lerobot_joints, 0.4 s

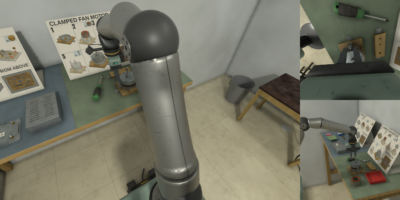R joints 4 23 2 89 -1 68 98, 572 -23 94, 0 0 -100, 99 -17 0, 20. Torso joints 329. Base. Camera 2 112 540, 59 -33 -74, -48 -88 0
{"j1.pos": 4.3, "j2.pos": 23.1, "j3.pos": 2.3, "j4.pos": 88.5, "j5.pos": -0.8, "j6.pos": 68.3, "j7.pos": 98.1, "grip.pos": 19, "t1.pos": 329.3, "forward.pos": 0.0, "left.pos": 0.0, "turn_left.pos": 0.0}

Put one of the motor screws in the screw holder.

{"j1.pos": 4.2, "j2.pos": 24.1, "j3.pos": 2.2, "j4.pos": 89.9, "j5.pos": -0.8, "j6.pos": 65.9, "j7.pos": 98.0, "grip.pos": 19, "t1.pos": 329.3, "forward.pos": -0.1, "left.pos": 0.0, "turn_left.pos": 0.0}
